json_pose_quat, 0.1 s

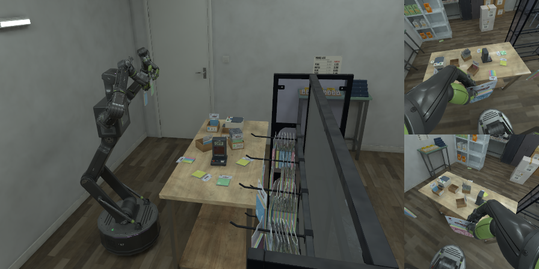R 315 -146 556, -12 47 -88, 99 0 -13, 0, tips 15 41 124, 23 53 125, 6 53 124, -10 43 56, -22 42 50. L 310 159 550, -13 -47 -87, -99 0 15, 0, tips 15 -40 124, 24 -53 125, 6 -52 125, -10 -43 56, -22 -42 50. Base. Camera 806 -2128 1091, -6 91 -40, 100 4 -4
{"right": {"position": [0.315, -0.146, 0.556], "rotation": [0.216, -0.695, -0.675, -0.126], "gripper": 0.000, "thumb": [0.015, 0.041, 0.124], "index": [0.023, 0.053, 0.125], "middle": [0.006, 0.053, 0.124], "ring": [-0.010, 0.043, 0.056], "little": [-0.022, 0.042, 0.050]}, "left": {"position": [0.310, 0.159, 0.550], "rotation": [0.222, 0.698, -0.670, 0.122], "gripper": 0.000, "thumb": [0.015, -0.040, 0.124], "index": [0.024, -0.053, 0.125], "middle": [0.006, -0.052, 0.125], "ring": [-0.010, -0.043, 0.056], "little": [-0.022, -0.042, 0.050]}, "base": [0.000, 0.000, 0.000]}

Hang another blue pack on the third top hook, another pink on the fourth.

{"right": {"position": [0.315, -0.150, 0.556], "rotation": [0.218, -0.694, -0.674, -0.127], "thumb": [0.016, 0.050, 0.120], "index": [0.023, 0.047, 0.123], "middle": [0.006, 0.048, 0.122], "ring": [-0.010, 0.044, 0.055]}, "left": {"position": [0.310, 0.156, 0.551], "rotation": [0.219, 0.699, -0.670, 0.119], "thumb": [0.016, -0.050, 0.121], "index": [0.022, -0.047, 0.123], "middle": [0.006, -0.047, 0.123], "ring": [-0.010, -0.044, 0.055], "little": [-0.021, -0.041, 0.051]}, "base": [0.005, -0.023, -0.004]}
